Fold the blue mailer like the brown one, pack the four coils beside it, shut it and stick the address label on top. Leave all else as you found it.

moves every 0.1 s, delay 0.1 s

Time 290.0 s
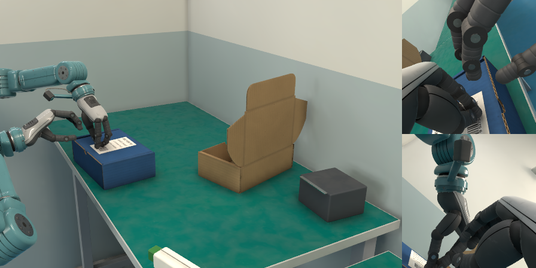C521 R415609544575547546540412524021t515529624i521565625m505565625e400636456 L427622554505600496424507564000t512453621i520452624m502451624e343590599

R517476473e517493482 L480466524500488500500t503528503i501477502m501476502
R517476474e516493482 L473475532500485500500i501482501m501481501
R518477475e516492483 L472479536500484500500i500486500m501490499
R515481479e513493486 L471481536500484501500
R507490489 L471481536500483501500t500501501i500496500
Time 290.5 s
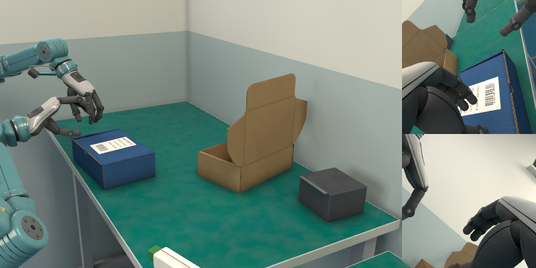C521 R425596529575547546540412525050t515515624i521579625m505579625e411631446 L414606571506600497409507542040t515481624i521426626m504426625e326582609

L471481537500483500500
L471481537500484500500t500499500e462487510
L477485529500487500500
L488492515500493500500
hold
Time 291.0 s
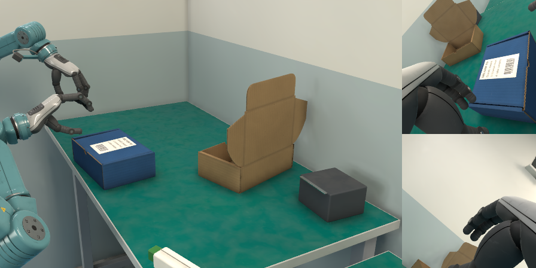C521 R425595529575547546540412524050t515514624i521579625m505579625e411631446 L401598586508600499402508518040t515480624i521425626m504426625e310577613

L500500500500500501500
hold
hold
hold
hold
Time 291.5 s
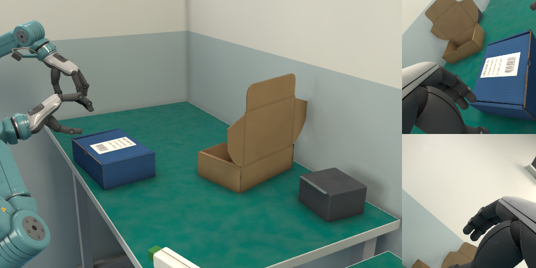C521 R425595529575547546540412524050t515514624i521579625m505579625e411631446 L401598586507600499402507518040t515480624i521425626m504426625e311577613

hold
hold
hold
hold
hold
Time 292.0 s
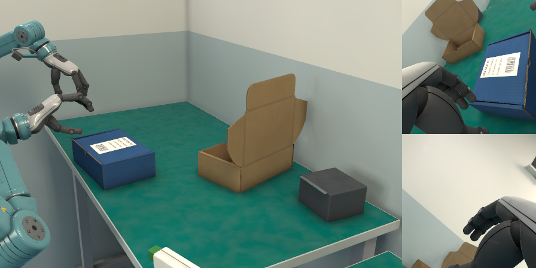C521 R425595529575547546540412524050t515514624i521579625m505579625e411631446 L401598586507600499402507518040t515480624i521425626m504426625e311577613

done
